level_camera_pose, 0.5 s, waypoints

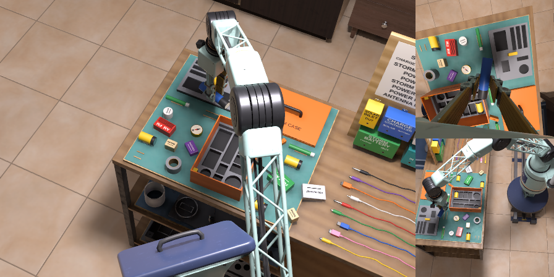R 88 1638 1259, 0 100 0, 70 0 72, 31. Base. Camera 2612, 3 84 54, 100 -4 0
R522909565500600500570500572031 B500500500

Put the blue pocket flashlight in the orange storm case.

R526899555499600499591501541023
